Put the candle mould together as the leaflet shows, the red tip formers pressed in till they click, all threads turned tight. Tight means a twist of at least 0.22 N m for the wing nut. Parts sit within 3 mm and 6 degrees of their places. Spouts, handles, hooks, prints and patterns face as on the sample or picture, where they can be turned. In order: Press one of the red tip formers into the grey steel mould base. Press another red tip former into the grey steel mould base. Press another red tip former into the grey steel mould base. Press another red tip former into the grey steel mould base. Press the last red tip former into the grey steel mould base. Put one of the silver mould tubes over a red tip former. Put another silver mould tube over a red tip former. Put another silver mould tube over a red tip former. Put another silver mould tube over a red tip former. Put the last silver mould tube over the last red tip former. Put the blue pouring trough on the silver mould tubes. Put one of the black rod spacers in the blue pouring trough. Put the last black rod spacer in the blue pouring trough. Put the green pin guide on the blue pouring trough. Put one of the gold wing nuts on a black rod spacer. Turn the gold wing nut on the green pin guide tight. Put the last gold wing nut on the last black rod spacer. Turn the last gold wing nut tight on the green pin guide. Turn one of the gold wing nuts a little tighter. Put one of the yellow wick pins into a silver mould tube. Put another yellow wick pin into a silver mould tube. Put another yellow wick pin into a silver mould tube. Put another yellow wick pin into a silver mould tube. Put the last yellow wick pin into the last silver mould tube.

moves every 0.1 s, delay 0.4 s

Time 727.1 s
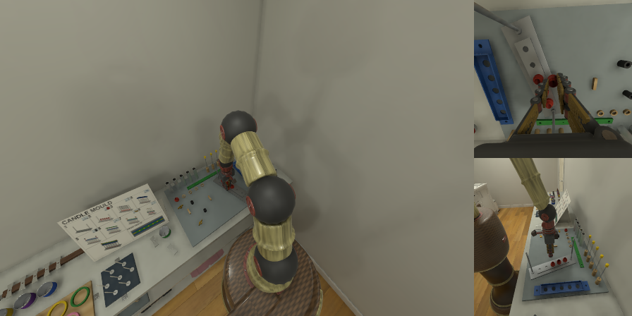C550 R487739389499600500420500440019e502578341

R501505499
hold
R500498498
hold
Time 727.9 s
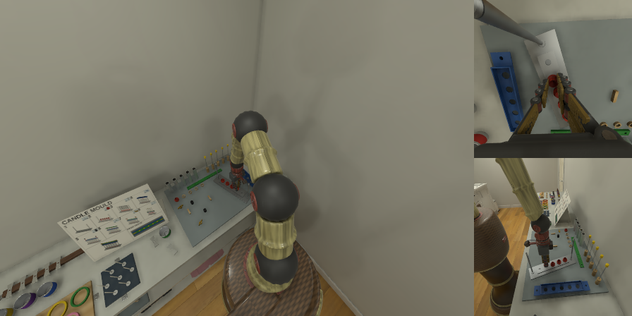C550 R500744390500600500421500439019e511581346

R499498498
R498498498
R498499498
hold
hold
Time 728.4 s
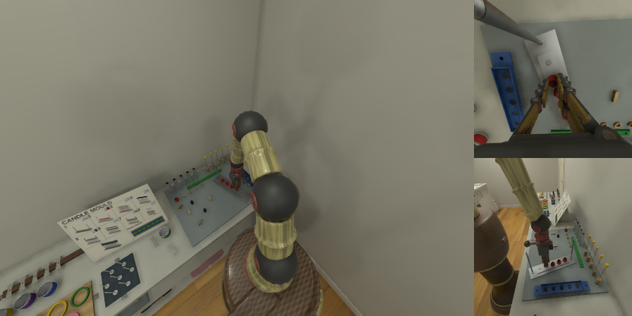C550 R500744390500600500421500439019e511581345

hold
hold
hold
hold
R500500499
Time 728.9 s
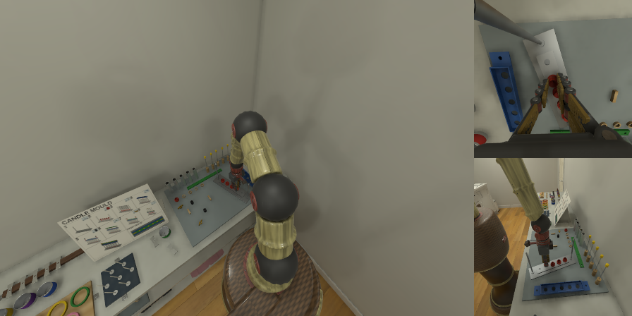C550 R499745390500600500421500439019e510581345

R500502499
R500503499
R500503499
R500503499
R500504498
R500504499
R500504499
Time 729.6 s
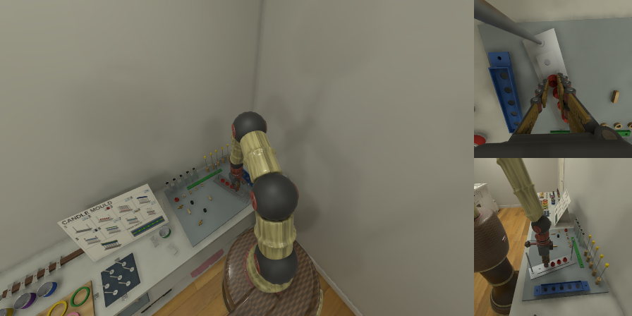C550 R499746390500600500421500439019e510582346

R500506498
R501509497
R501511496
R501515495
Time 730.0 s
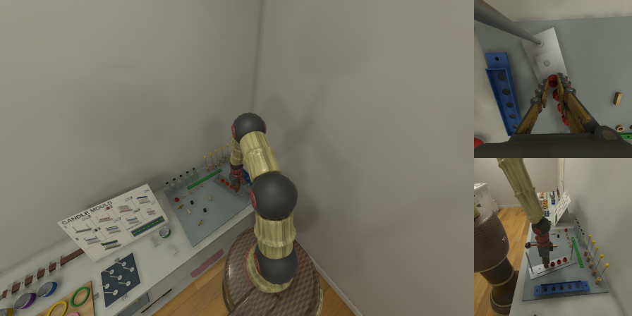C550 R499748390500600500421500439019e510584347

R501516495
hold
hold
R501509496
